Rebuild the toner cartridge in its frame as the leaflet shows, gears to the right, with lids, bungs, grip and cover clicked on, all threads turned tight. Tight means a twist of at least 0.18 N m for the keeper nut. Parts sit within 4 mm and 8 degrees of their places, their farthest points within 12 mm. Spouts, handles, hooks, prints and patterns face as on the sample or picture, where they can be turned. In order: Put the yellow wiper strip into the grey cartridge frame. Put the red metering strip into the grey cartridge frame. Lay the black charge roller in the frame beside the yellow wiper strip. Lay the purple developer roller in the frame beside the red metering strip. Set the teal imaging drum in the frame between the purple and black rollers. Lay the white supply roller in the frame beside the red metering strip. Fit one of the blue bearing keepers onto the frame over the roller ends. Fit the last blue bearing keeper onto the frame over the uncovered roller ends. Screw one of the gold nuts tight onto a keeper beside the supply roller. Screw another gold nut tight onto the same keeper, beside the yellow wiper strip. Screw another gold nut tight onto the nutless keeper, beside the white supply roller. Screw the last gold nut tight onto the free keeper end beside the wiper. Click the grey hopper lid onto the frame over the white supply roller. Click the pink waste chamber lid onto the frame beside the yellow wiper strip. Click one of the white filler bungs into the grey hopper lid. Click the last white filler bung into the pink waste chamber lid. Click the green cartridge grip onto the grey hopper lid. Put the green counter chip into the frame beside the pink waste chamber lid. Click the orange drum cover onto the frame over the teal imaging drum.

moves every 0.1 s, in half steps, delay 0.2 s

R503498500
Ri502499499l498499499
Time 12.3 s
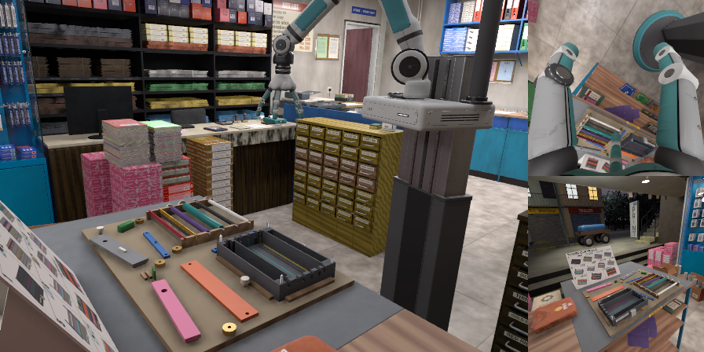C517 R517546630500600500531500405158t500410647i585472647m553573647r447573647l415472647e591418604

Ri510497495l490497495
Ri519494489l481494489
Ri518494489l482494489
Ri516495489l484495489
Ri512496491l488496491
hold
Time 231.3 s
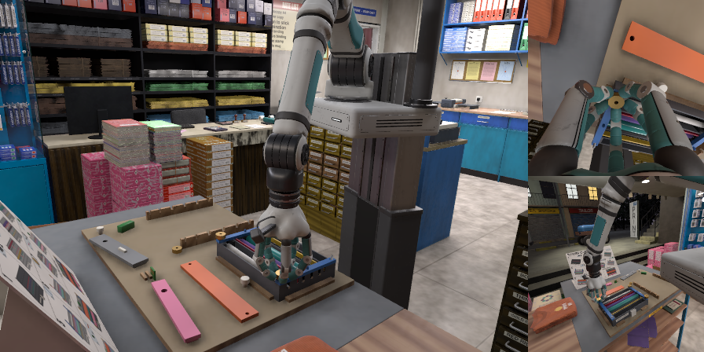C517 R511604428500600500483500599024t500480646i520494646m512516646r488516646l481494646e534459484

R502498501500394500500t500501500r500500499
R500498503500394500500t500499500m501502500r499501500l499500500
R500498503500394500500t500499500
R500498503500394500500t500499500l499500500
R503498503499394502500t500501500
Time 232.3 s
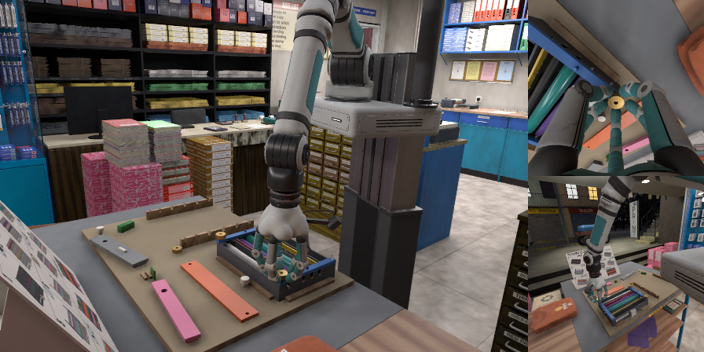C517 R511604428500600500416500446028t500478646i521493646m514518646r487518646l479493647e534458484

R502498501500396500500
R502496501499396502500
R502496504499394502500
R502498504500394500500
R500498503500394500500
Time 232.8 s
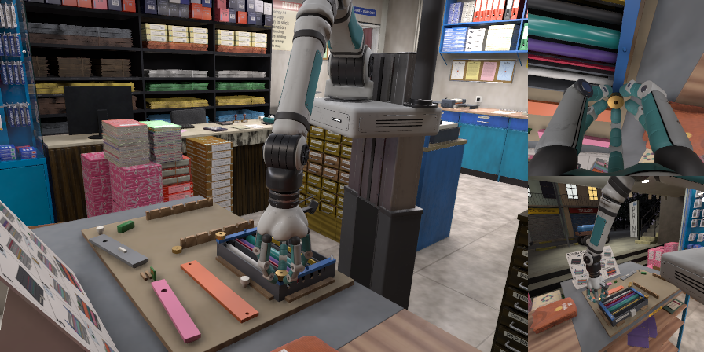C517 R511604428500600499497499400030t500477647i522493647m514518646r487519647l478493647e534458484

R502498501499394502500
R502498501499394502500
R503498503502394501500
R500498503502394501500
R500498503500394500500
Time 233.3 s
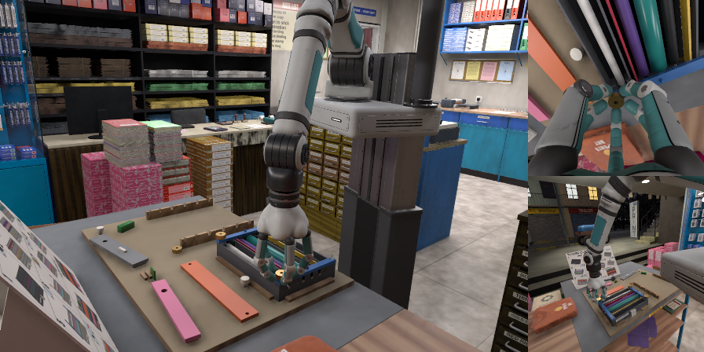C517 R511604428500600499581499442030t500477647i522493647m514518646r487519647l478493647e534458485

R500498503497394500500
R502496501499394502500
R503496503500394500500
R503498503500394500500
R500498503500408500500
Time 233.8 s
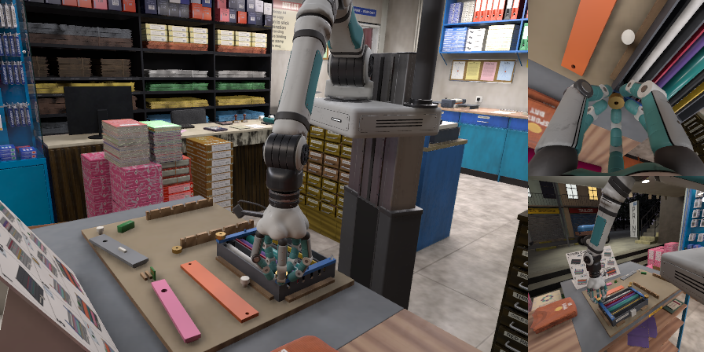C517 R511604428500600499593500536030t500477647i522493647m514518646r487519647l478493647e534458484

R500498503500446500500
hold
hold
R500498503499504502500t500501500i499500500r501499500l501500500
R500498503499510502500t500504500i496501500m498497500r503496500l504501500
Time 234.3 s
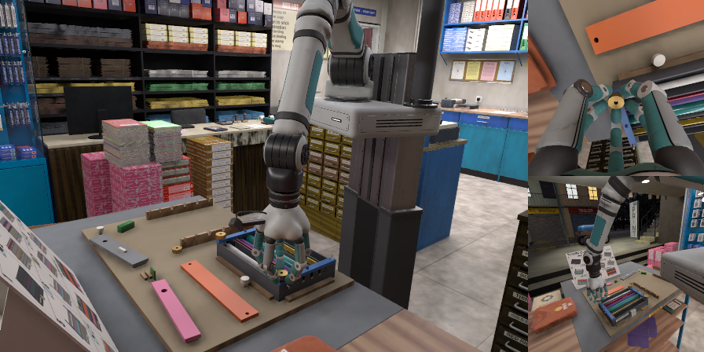C517 R511604428500600500554500584030t500477647i522493647m514518646r487519647l478493647e534459484

R503496503500522500500t500505500i495502500m497496500r503495500l505502500
R503496503500536500500t500505500i495502500r503495500l505502500
R500498503500564500500t500505500i494502499m497496500r504494499l506502499
R500498503500592500500t500502499i496501498m498498499r502496498l504501498
R500498503500604500500t500505497i491503495m495494496r505492495l509502495
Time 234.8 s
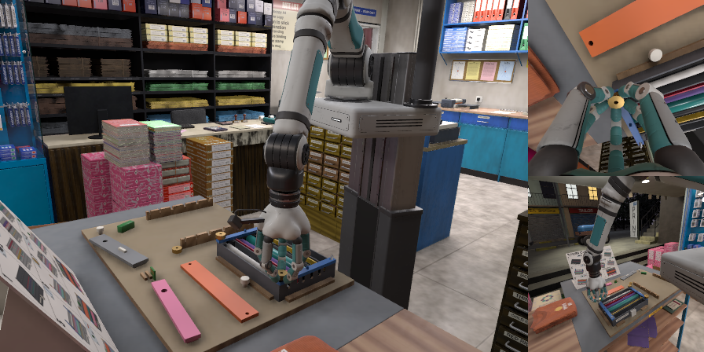C517 R511604428500600500567500574022t500481647i519494648m512516647r489516648l481494647e534458484

R500498503500606500500t500508495i486505492m492489492r509488491l514504492
R502498501498606499500t500509495i485505492m491489492r509487491l515504492
R502498501498606499500
R500496503500606500500r508488492
R500496503500606500500i486504492
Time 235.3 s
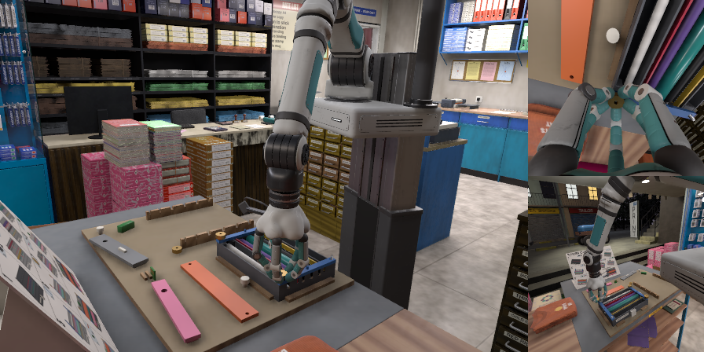C517 R511604428500600500600500492019t500483646i517495647m511514646r490514647l483495647e534459484

R502496501500606500500
R503496503500606500500
R503496503500606500500
R500496503500606500500
R500496503498606499500
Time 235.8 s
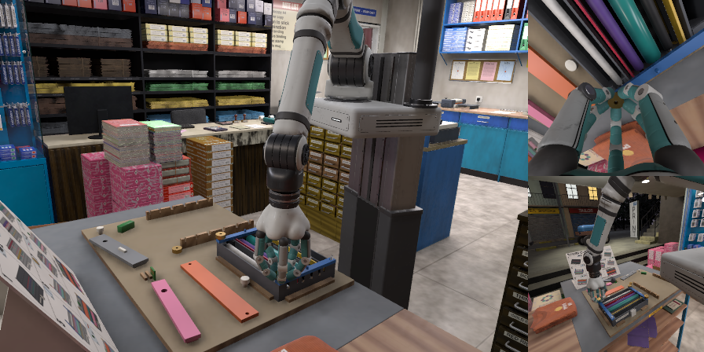C517 R511604428500600500549500413019t500482646i517495647m511514646r490514647l483495647e534458484

R500496503498606499500
R500496503500606500500
R502496501500606500500
R503496503500606500500
R503496503498606499500
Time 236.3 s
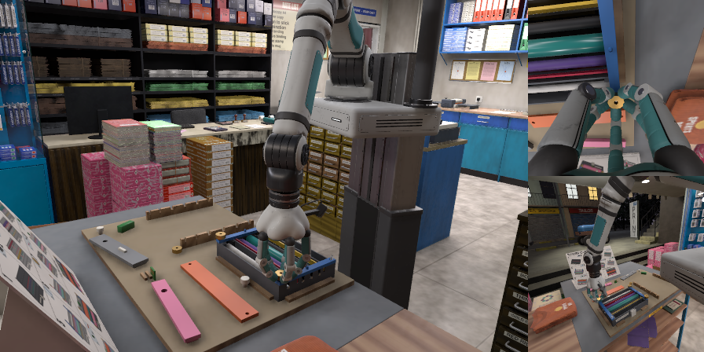C517 R511604428500600500455500411019t500483646i517495647m511514646r490514647l483495647e534459484

R503496503498606499500
R500496503500606500500
R500496503500606500500t500509495i486503492m491491493r509489492l515503492
R500496503500606500500
R500496503500606500500
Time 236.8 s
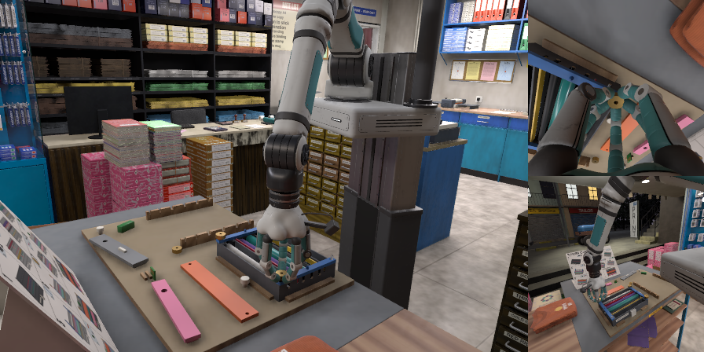C517 R511604428500600500401500488019t500482646i517495647m511514646r490514647l483495647e534459484

R502496501500606500500
R502496501500606500500
R502496501500606500500
R500496503499606502500
R500496503499606502500
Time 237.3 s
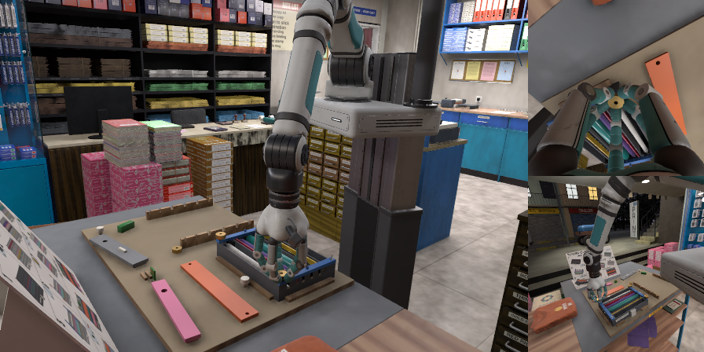C517 R511604428500600500435500576019t500483646i517494647m511514646r490514647l483494647e534459484

R503494503500606500500
R503494503500578500500
R502496501500536500500
hold
hold
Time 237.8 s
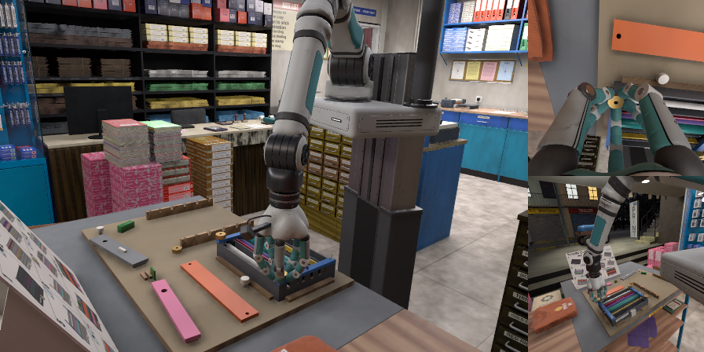C517 R511604428500600500520500598019t500483646i517494647m511514646r490514647l483494647e534459484

R500494503500496500500t500506497i490502495m494494496r506492495l510503495
R500494503500490500500t500502499i497501499m498498499r502498499l503501499
R502494504499480502500t500499500i501500500m501500500r500501500l499500500
R503494503499464502500m501500500
R503496503500434500500m500501499r500500499
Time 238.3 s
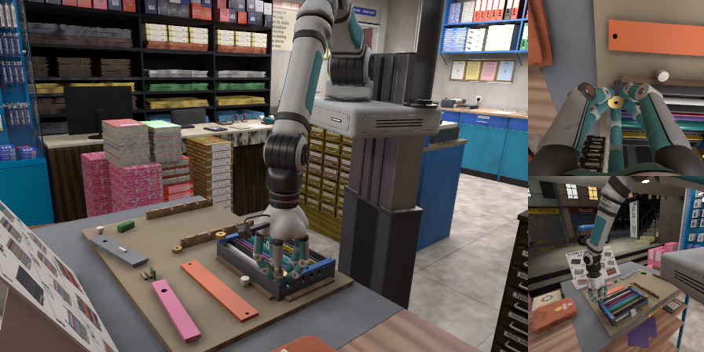C517 R511604428500600500521500598020t500482646i518494647m511515646r489515647l482494647e534459484

R500496503500408500500t500499499i500500499m500501499r500501499l499500499
R500498503500398500500t500497499i502499499m501502499r498503499l497499499
R502498504500396500500t500496500i503498499m502502500l497499500
R502498504500394500500t500498500i502499500m501501500
R502498504500394500500
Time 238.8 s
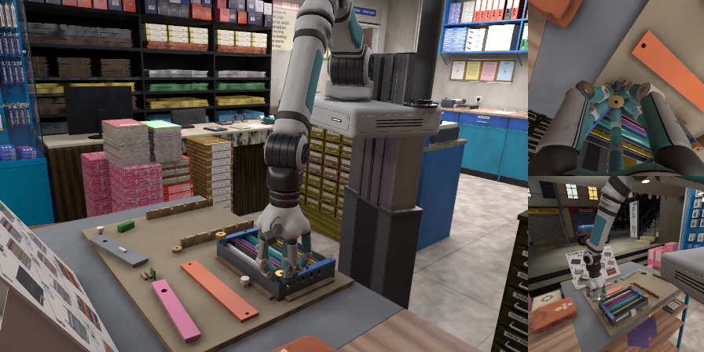C517 R511603428500600500458500591025t500480646i520494647m512516646r488517647l481494646e534458485

R502498501500394500500m500501500
R502498501500394500500t500499501m500501501
R500498503500394500500
R502498504500394500500
R502498504499394502500
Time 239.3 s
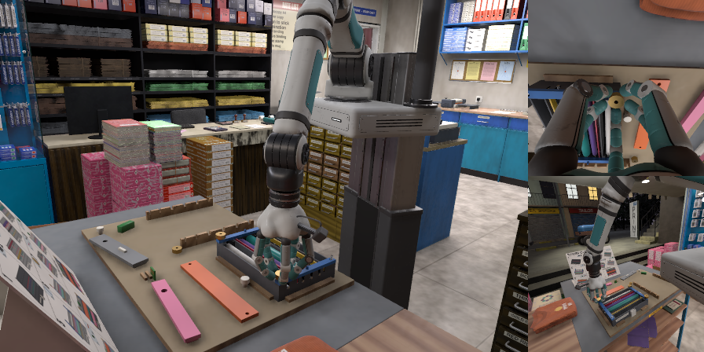C517 R511604428500600500401500515029t500477646i522493647m513518646r487519646l478493647e534458484

R502496501499394502500
R502496501500394500500
R502498501500394500500
R500498503500394500500
R500498503500394500500
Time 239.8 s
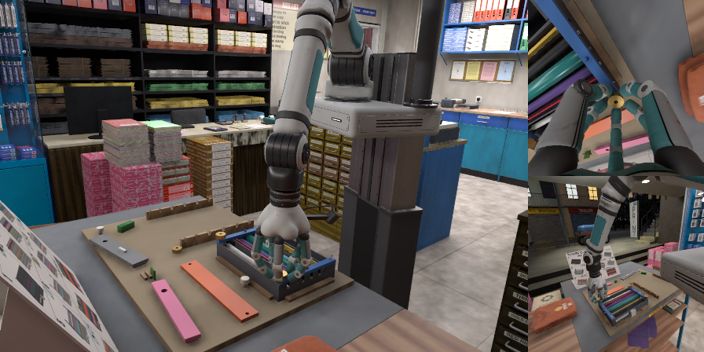C517 R511603428500600500433500426030t500477647i522493647m513519647r487519646l478493647e534458485

R500498503500394500500
R502498504499394502500
R503498503499394502500
R503498503500394500500
R502498501500394500500
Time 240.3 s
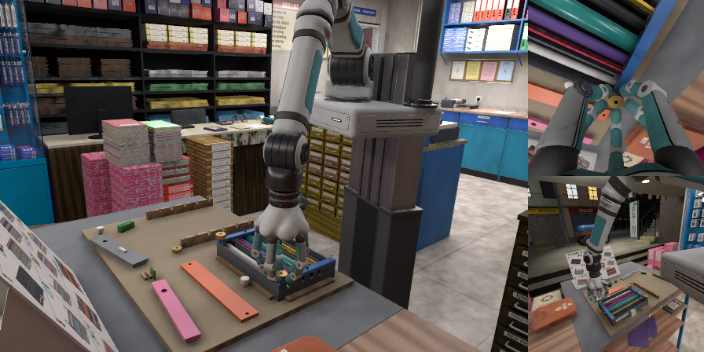C517 R511604428500600499524499403030t500477647i522493647m513519647r487519646l478493647e534458485

R500496503499394502500
R500496503499394502500
R500498503500394500500
R502498501500394500500
R503498503499394502500
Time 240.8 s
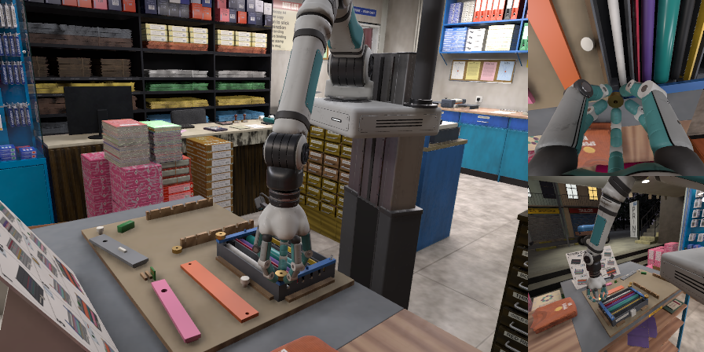C517 R511603428500600499594500466030t500477647i522493647m513519647r487519646l478493647e534458485

R503498503499394502500
R500498503499394502500
R500498503500394500500
R500496503500422500500
R500496503500464500500
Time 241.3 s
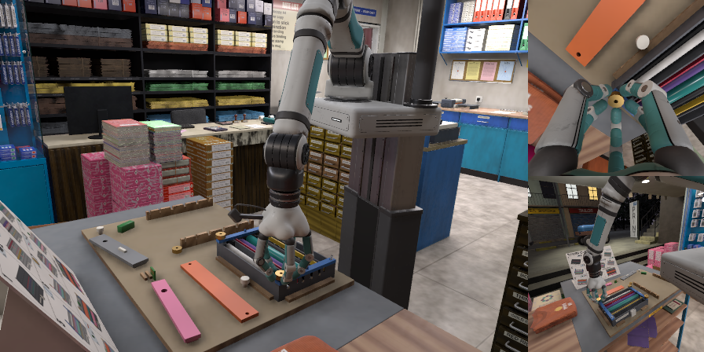C517 R511604428500600499580500560030t500477647i522493647m513519647r487519646l478493647e534458485

hold
hold
R503498503t500501500m500499500l501500500
R503500503499504502500t500504500i496501500m497496500r502497501l504501500
R502500501499510502500t500506500i495502500m497495500l505502500
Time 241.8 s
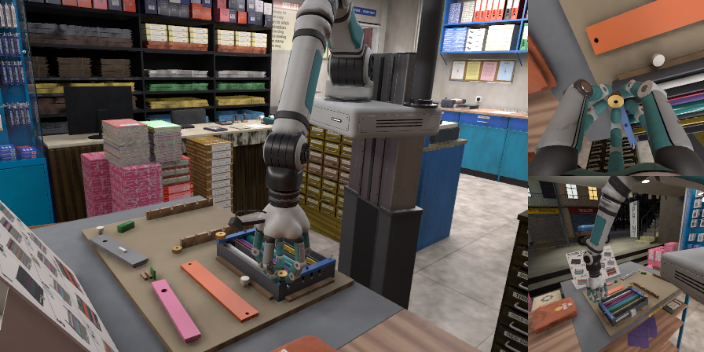C517 R511603428500600500554500584030t500477647i522493647m513519647r487519646l478493647e534458485

R500500503500522500500t500506500i495502500m496495500r503496500l506502500
R500500503500536500500t500506500i499500500r503495500l506502500
R502500504500564500500t500500499m499499499r503495499l501500499
R502500504500590500500t500504498i494502498m496494497r503496498l506501497
R502500504500604500500t500509495i487504494m492488493r506491494l513504493
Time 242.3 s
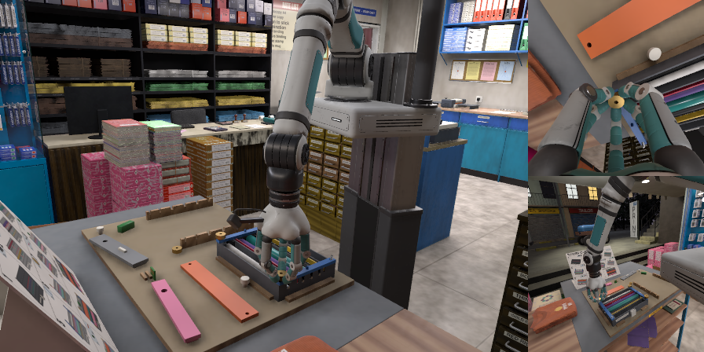C517 R511604428500600499571501570021t500482648i519494647m511516648r489515648l482495648e534458484

R502500504500606500500t500515493i481506490m488484489r510486490l519506489
R502500504500606500500t500515492i481506489m487483488r511485489l521506488
R502498504498606499500m488484488r511486489
R503498503498606499500
R502498504501608498500
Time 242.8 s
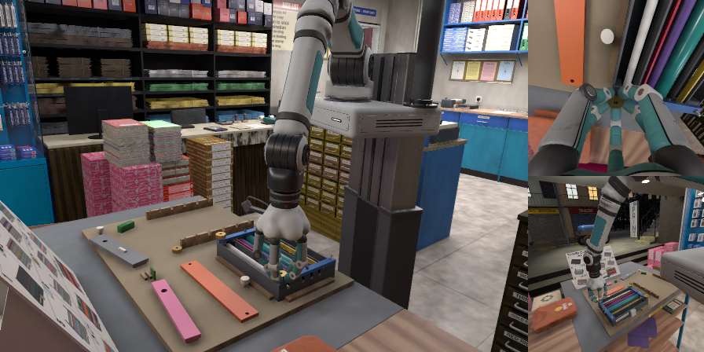C517 R511604428500600500599500483019t500483647i517495647m510514647r490514647l483495647e534458484

R500498503501606498500
R500498503500606500500
R502498504500606500500
R503498503500606500500
R502498501498606499500
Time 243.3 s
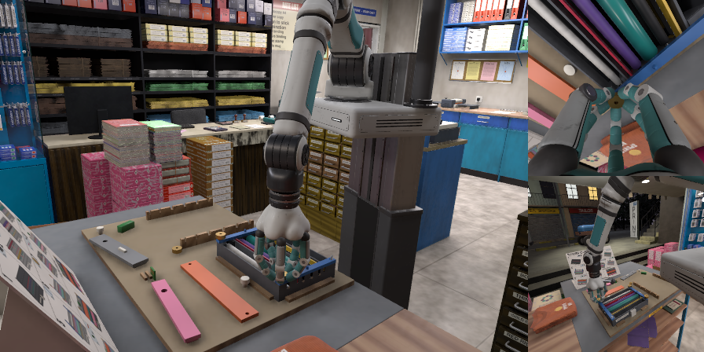C517 R511604428500600500540500408019t500483647i517495647m511514647r490514646l483495647e534459484

R500498503498606499500i481504489r512486489l520504488
R500498503500606500500
R502498501500606500500
R503498503500606500500
R503496503500606500500i481504489m487485489r511486490l520503489
